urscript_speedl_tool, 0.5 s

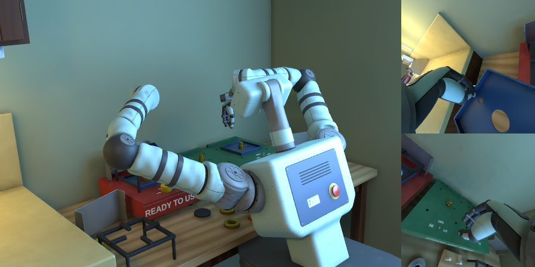R 87 453 1643, 0 100 0, -35 0 94, 16, tips 12 25 104, 20 54 105, 5 53 105. L -273 466 1389, 4 100 1, 100 -4 6, 0, tips 15 -36 103, 19 -46 104, 5 -43 104. Base. Camera 724, -1 28 96, 100 4 0

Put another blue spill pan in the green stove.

speedl(in_tool([-0.001, 0.000, 0.001, 0.00, 0.00, 0.00]), a=5) # right
rq_move(204) # right
set_thumb([0.000, 0.000, 0.000]) # right
set_index([0.000, 0.000, 0.000]) # right
set_middle([0.000, 0.000, 0.000]) # right
speedl(in_tool([-0.004, 0.019, 0.007, 0.00, 0.00, 0.05]), a=5) # left
rq_move(255) # left
set_thumb([-0.003, 0.000, 0.002]) # left
set_index([0.000, 0.000, 0.000]) # left
set_middle([0.000, 0.000, 0.000]) # left
set_base([0.000, 0.000, 0.000])
